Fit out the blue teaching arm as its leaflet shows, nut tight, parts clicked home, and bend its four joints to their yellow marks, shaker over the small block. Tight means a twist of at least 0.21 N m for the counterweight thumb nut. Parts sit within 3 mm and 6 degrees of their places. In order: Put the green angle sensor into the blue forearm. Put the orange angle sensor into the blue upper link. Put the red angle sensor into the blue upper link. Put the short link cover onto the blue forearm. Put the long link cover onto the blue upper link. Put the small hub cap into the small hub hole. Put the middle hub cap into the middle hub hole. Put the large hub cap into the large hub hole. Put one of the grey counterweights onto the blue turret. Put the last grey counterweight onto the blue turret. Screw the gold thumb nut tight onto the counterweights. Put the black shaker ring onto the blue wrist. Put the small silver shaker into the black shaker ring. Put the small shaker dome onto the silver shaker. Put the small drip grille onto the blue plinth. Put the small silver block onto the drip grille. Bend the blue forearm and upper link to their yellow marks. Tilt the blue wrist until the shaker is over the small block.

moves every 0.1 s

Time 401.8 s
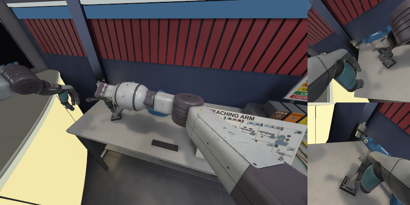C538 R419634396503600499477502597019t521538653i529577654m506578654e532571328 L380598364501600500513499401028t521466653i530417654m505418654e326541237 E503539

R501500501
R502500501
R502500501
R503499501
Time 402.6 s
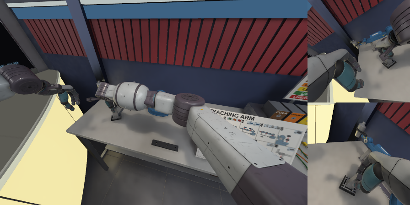C538 R420634396503600499477502597019t521538653i529577654m506578654e533571328 L380598364501600500513499401028t521466653i530417654m505418654e326541237 E503539

R500502500
hold
R502500500
hold
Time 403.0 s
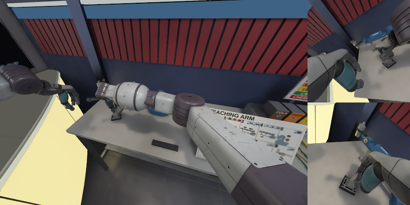C538 R420634396503600499477502597019t521538653i529577654m506578654e533571328 L380598364501600500513499401028t521466653i530417654m505418654e326541237 E503539

R502500500
R501499499
R501500499
R501501500
R500502500
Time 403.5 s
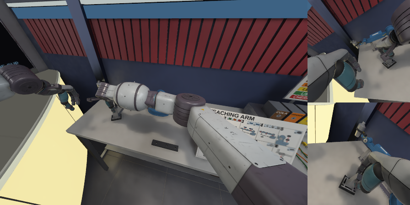C538 R421633396503600499477502597019t521538653i529577654m506578654e533571328 L380598364501600500513499401028t521466653i530417654m505418654e326541237 E503539

hold
R501502500
R501501501
R501500500
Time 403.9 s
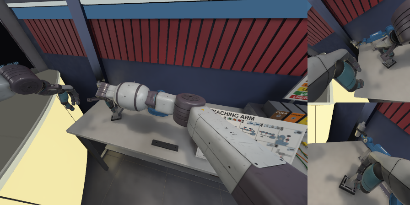C538 R421634396503600499477501597019t521538653i529577654m506578654e533571328 L380598364501600500513499401028t521466653i530417654m505418654e326541237 E503539

R501501499
R501500499
R501499498
hold
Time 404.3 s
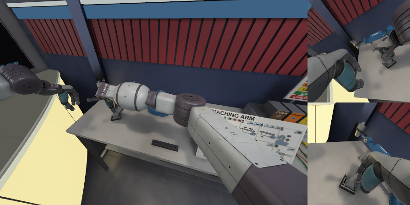C538 R421633395503600499477501597019t521538653i529577654m506578654e534572328 L380598364501600500513499401028t521466653i530417654m505418654e326541237 E503539

R500499498
hold
hold
R500501499
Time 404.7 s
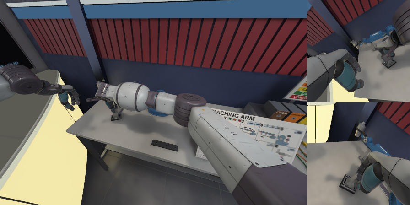C538 R421633395503600499477501597019t521538653i529577654m506578654e534572328 L380598364501600500513499401028t521466653i530417654m505418654e326541237 E503539

R500502499
R500503499
hold
hold
